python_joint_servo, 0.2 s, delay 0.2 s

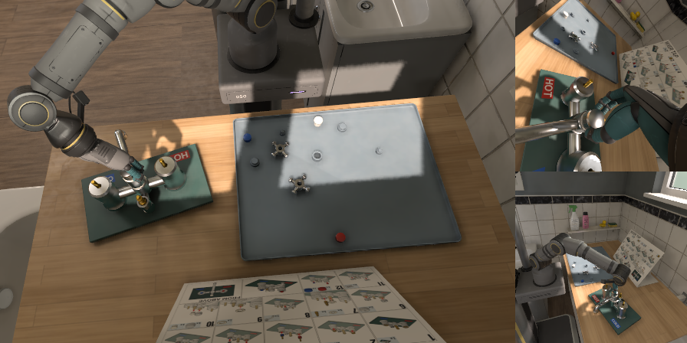R joints 53 43 11 65 21 83 -112, 432 -296 971, -5 -12 -99, 46 88 -13, 36, tips 13 15 105, 20 63 106, 5 64 106. Torso joints 539. Base. Camera 747 -16 1600, -42 0 -91, 7 100 -3
arm.servo_j([0.933, 0.749, 0.187, 1.127, 0.370, 1.444, -1.960])
arm.gripper.move(0.036)
arm.move_thumb(0.013, 0.015, 0.105)
arm.move_index(0.020, 0.063, 0.106)
arm.move_middle(0.005, 0.064, 0.106)
torso.move(0.539)
base.move(0.000, 0.000, 0.000)

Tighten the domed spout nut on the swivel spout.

arm.servo_j([0.866, 0.958, 0.236, 0.782, 0.178, 1.793, -2.337])
arm.gripper.move(0.014)
arm.move_thumb(0.013, 0.022, 0.104)
arm.move_index(0.020, 0.056, 0.105)
arm.move_middle(0.005, 0.058, 0.105)
